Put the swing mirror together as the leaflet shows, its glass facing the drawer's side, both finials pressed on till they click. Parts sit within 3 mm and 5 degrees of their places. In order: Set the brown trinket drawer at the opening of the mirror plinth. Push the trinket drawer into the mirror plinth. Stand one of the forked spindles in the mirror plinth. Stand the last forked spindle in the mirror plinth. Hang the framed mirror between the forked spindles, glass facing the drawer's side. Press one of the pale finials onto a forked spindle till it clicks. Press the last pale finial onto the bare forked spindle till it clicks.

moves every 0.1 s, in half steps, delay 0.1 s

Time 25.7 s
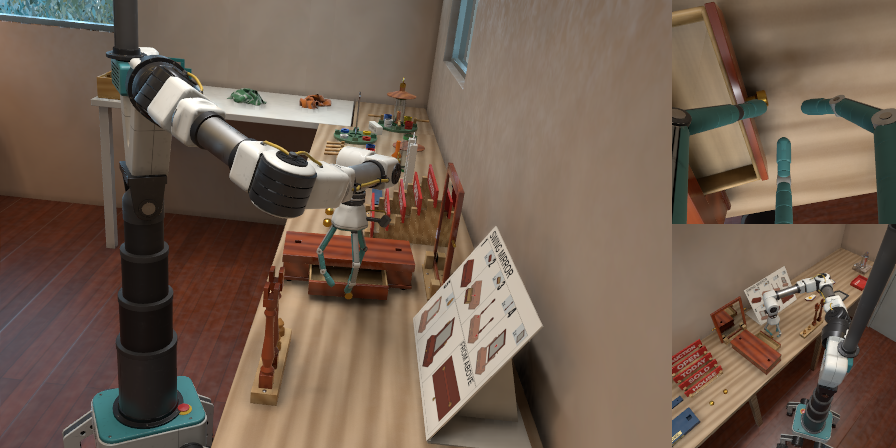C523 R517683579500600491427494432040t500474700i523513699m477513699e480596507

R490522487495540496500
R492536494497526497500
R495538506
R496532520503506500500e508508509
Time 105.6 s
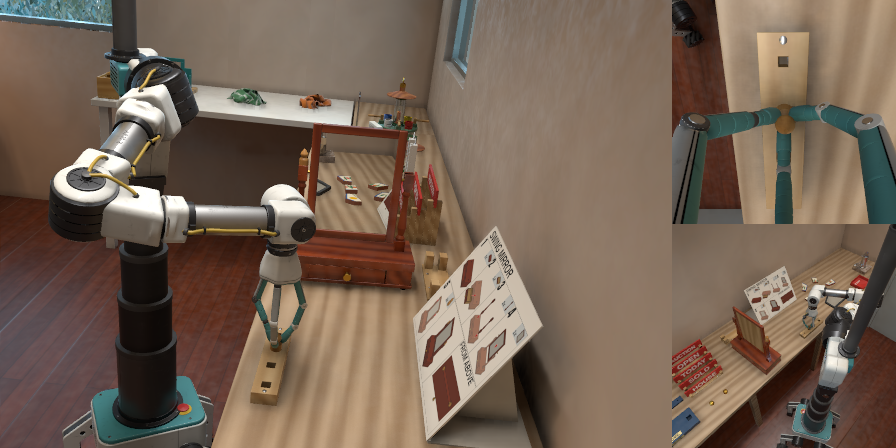C523 R482688524500600500583500444011t500490699i511506699m488507699e404602483

R504456508t500516494i477487490m523487490
R512452517t500517494i476486489m524486489
R532448537t500517493i474485488m526485488
R556440555t500518493i473485487m527484487e590486492
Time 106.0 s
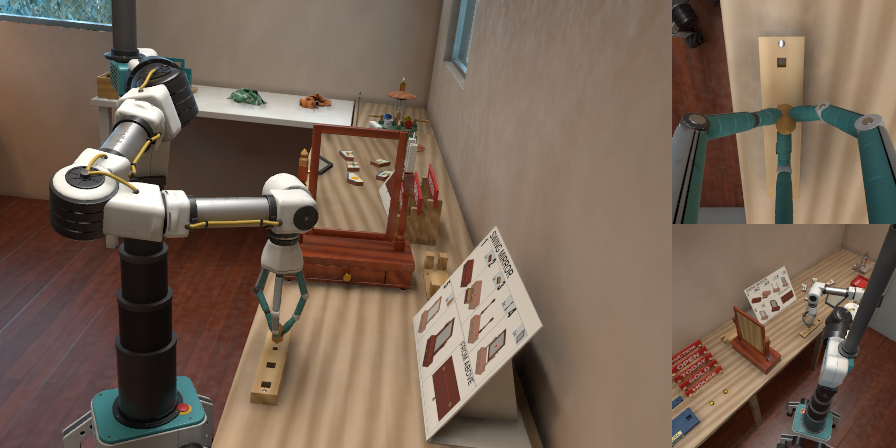C523 R484681526500600500583500444010t500491699i511507700m488507699e407601483

R575434573t500520492i472484486m528484486e622482495
R588430581t500522491i471483486m529483486e642474501
R594428587i470482485m530483486e653462510
R598428589t500524490i469481484m531482484e656448518
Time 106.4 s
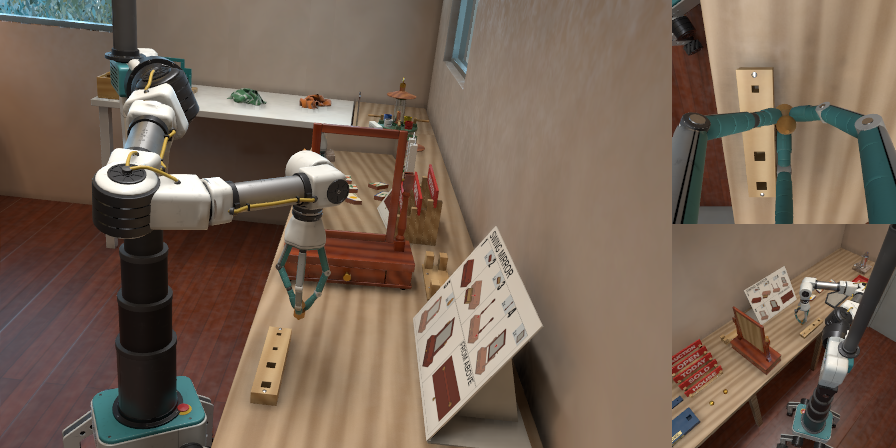C523 R497671538500600500583500444010t500491699i511507700m488507699e428597482

R599428590500504500500i468481483m532481483e652442527
R599428590500508500500t500526489i466480482m534480483
R599428590500514500500t500527488i465479481m535479481
R599430590501520498500i464478480m536479481
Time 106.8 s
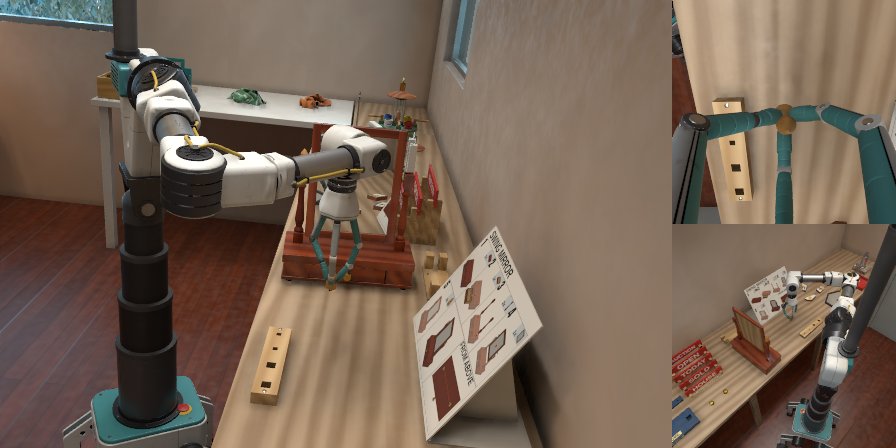C523 R513660551499600500581501441010t500491698i511507700m488507699e452587487

R598430589501526498500t500528487i463478479m537478479
R596430591500530497500
R596428591500530497500
R595428592500532497500
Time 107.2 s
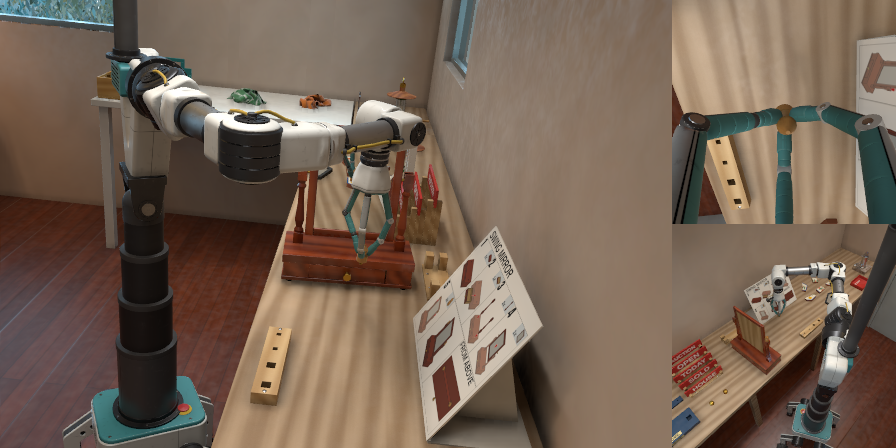C523 R529649565500600500571500430010t500491698i510507700m488507699e472575498

R592428595501532498500e592434587
R591428597501532498500e585436592
R588428597501530498500e580440598
R586426600500528500500e575446604
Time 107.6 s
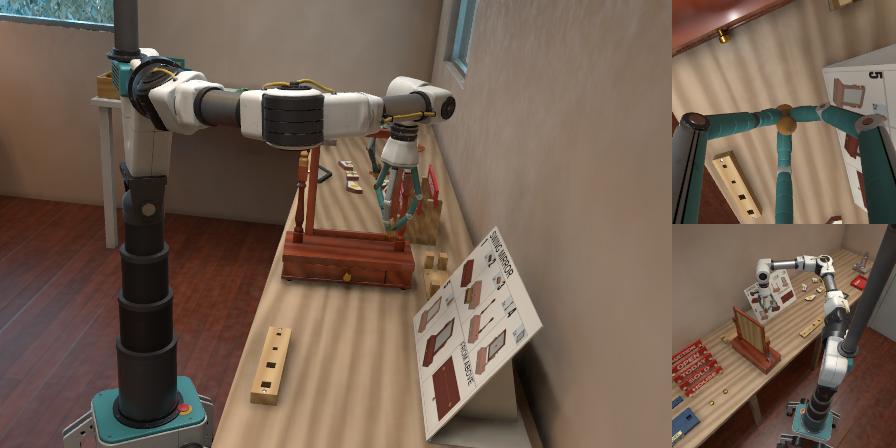C523 R544638580499600500558500419010t500491698i510507700m488507699e486564513

R582426602500522500500e568448609
R576426605500514497500
R570426610500508497500
R561424614
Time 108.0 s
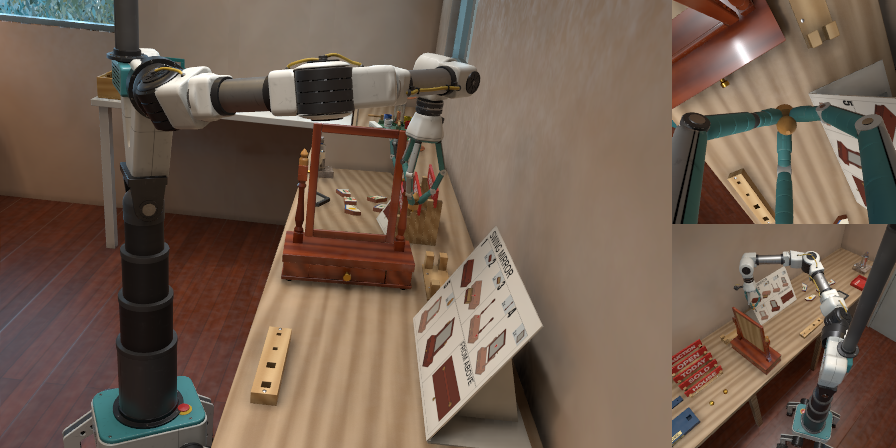C523 R558627596499600500550500413010t500491698i510507700m488507699e497556531

R549424619
R537428622
R516432625
R494440620
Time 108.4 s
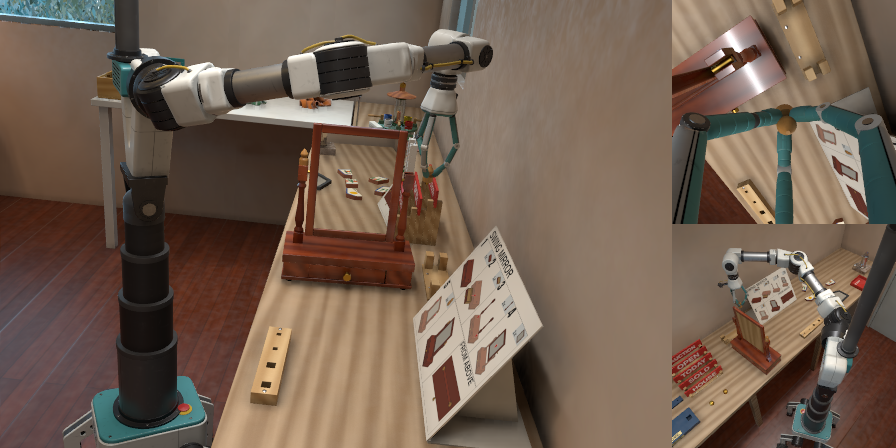C523 R565616615499600500549500413010t500491698i510507700m488507699e504550551

R476458600
R466476576
R463500545e501494514
R465520523
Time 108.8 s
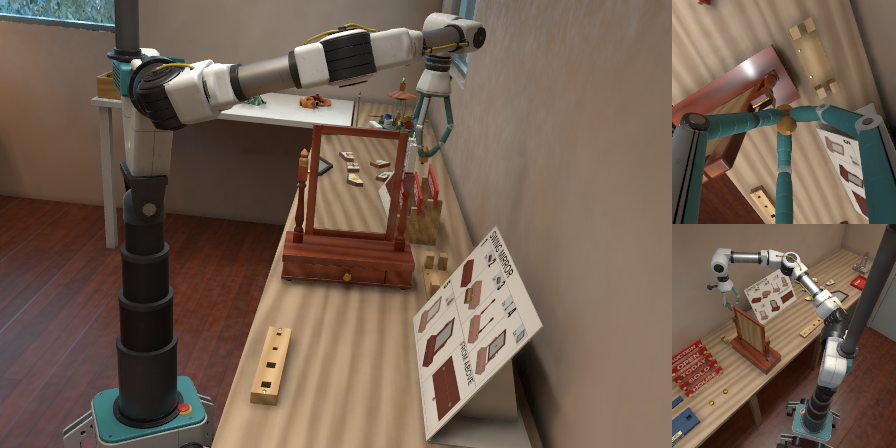C523 R561611629500600500549500413010t500491698i510507700m488507699e505548560

R470532508
R472536503
R479526501
hold
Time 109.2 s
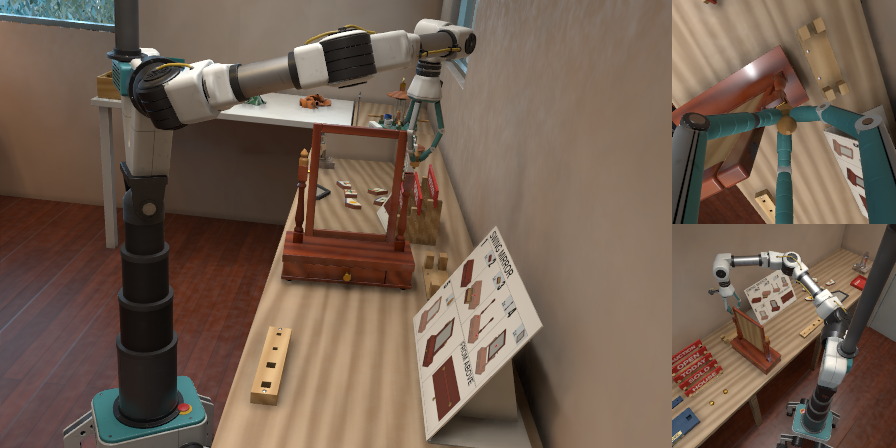C523 R557616630500600500549500413010t500491698i510507700m488507699e505549557

hold
hold
hold
hold
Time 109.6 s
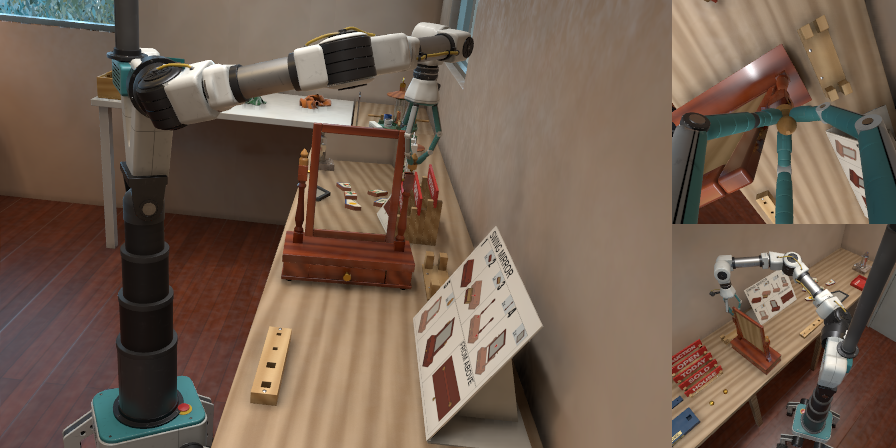C523 R557617630500600500549500413010t500491698i510507700m488507699e505549557

hold
hold
R494498501
hold
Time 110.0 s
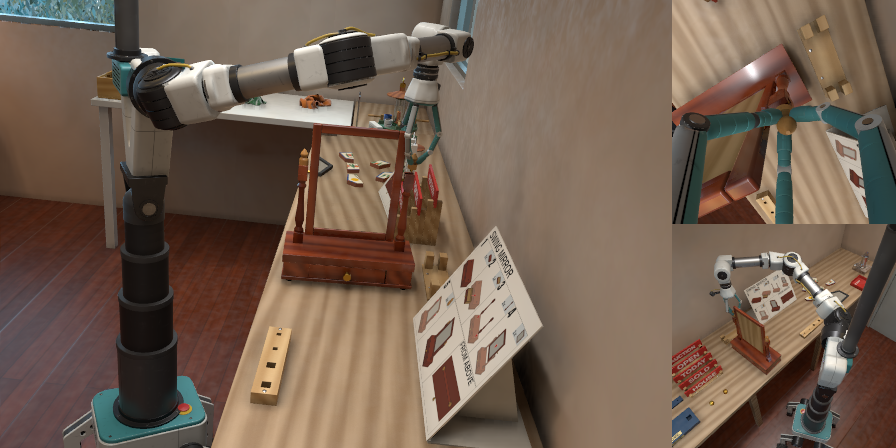C523 R557617630500600500549500413010t500491698i510507700m488507699e505549557

hold
hold
hold
hold
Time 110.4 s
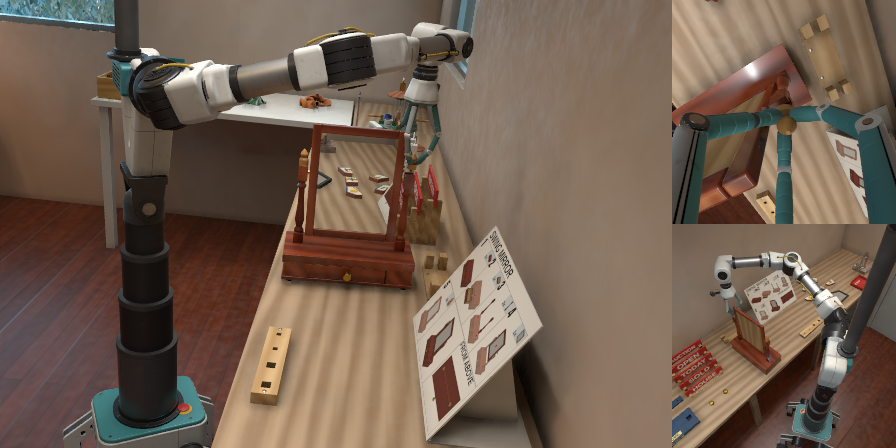C523 R557617630500600500549500413010t500491698i510507700m488507699e505549557

hold
hold
hold
R492498504497500497500
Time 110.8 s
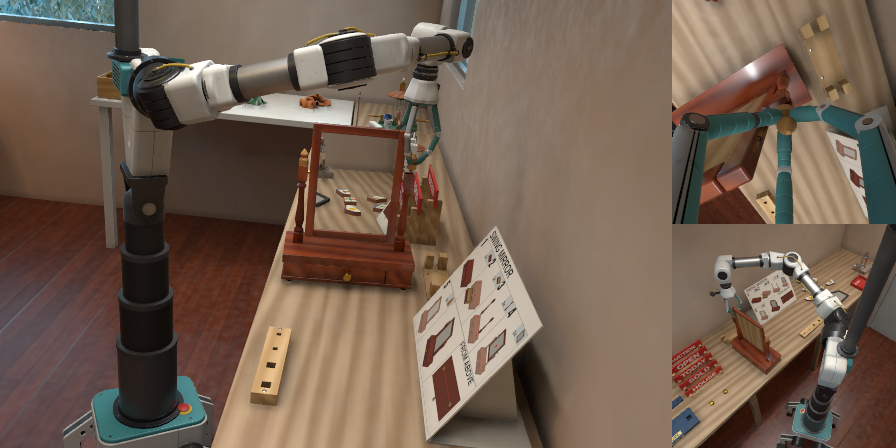C523 R557617630500600500549500413010t500491698i510507700m488507699e505549557

R489500507490500494500
R488502508486500491500
R488504508486500491500
R492506506
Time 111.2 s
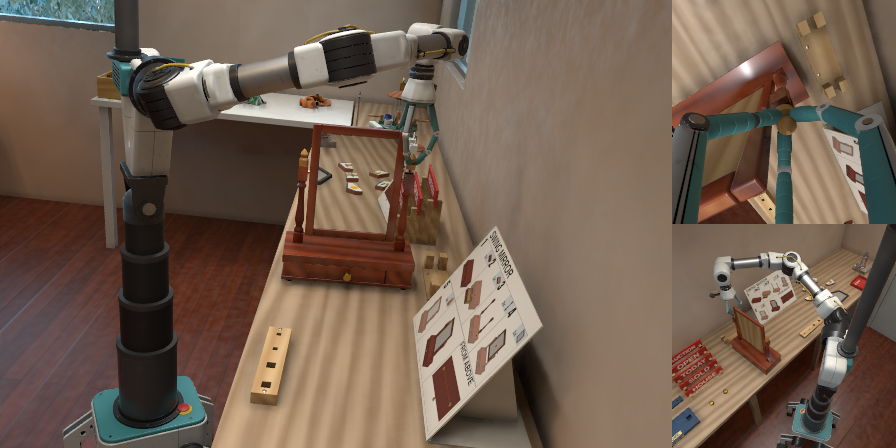C523 R556618630503600494549493413010t500491698i510507700m488507699e505548559

R495508503
R496510502
R496510502
R496512502
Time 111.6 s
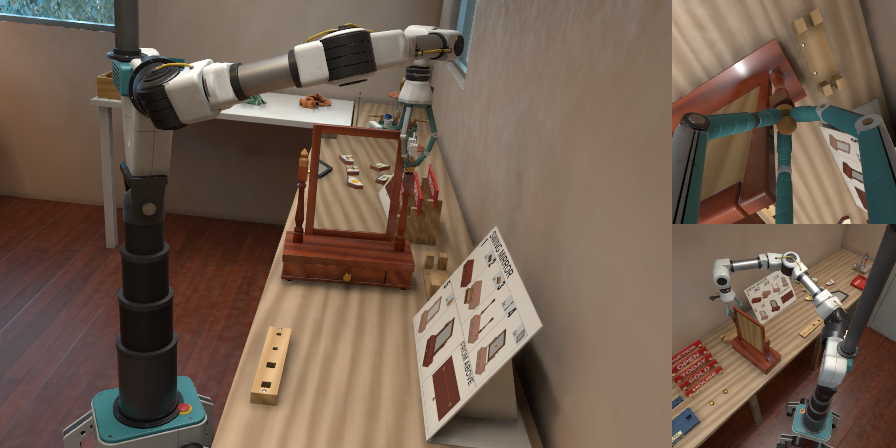C523 R555620630505600493549491413010t500491698i510507700m488507699e505548560

R497512500
R496510499
R497498500
hold
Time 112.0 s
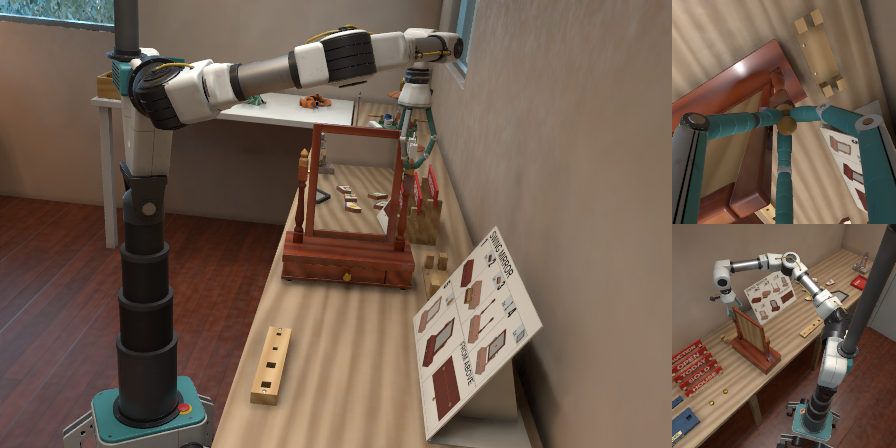C523 R555621630505600493549491413010t500492698i510507699m488507699e505548560

hold
R496498502
hold
hold
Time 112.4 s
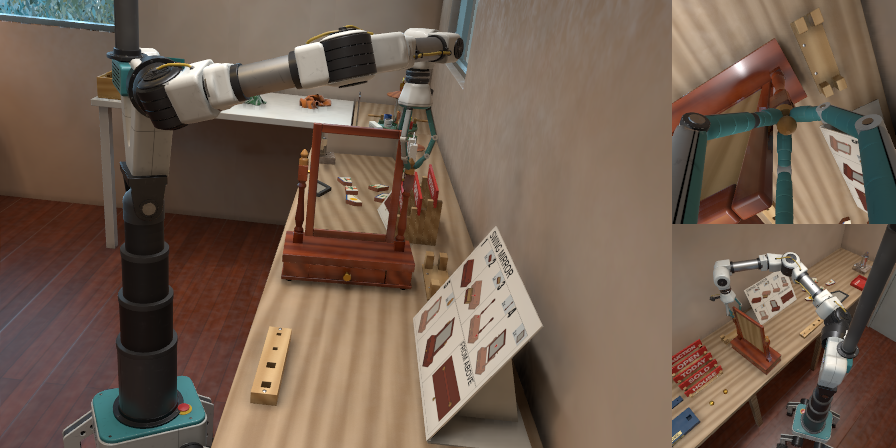C523 R555621630505600493549491413010t500492698i510507700m488507699e505548560

hold
R497502500
R496508499
R497514497
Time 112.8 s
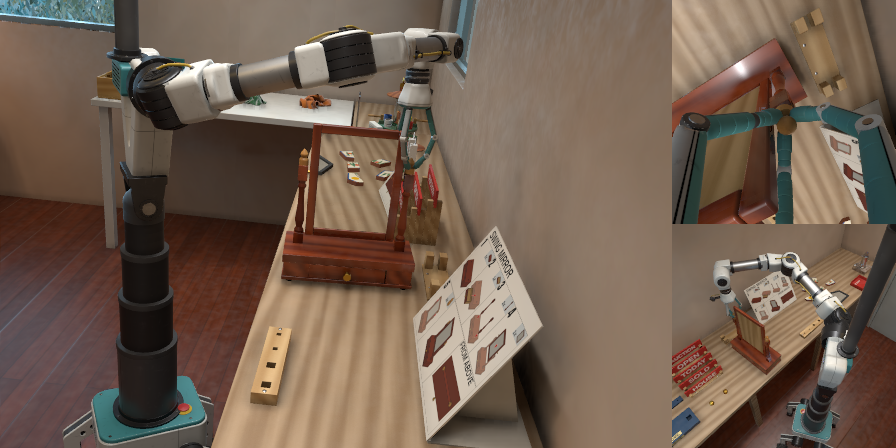C523 R555621630505600493549491413010t500492698i510507699m488507699e505548560

R497518497
R498524499
R500526497
hold
